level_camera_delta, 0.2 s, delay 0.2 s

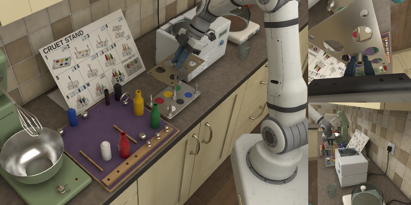R 98 805 1032, -46 85 -25, 47 0 -88, 19. Base. Camera 1011, 1 70 71, 100 -1 0

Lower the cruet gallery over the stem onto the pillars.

R501515500499503500481 B500500500
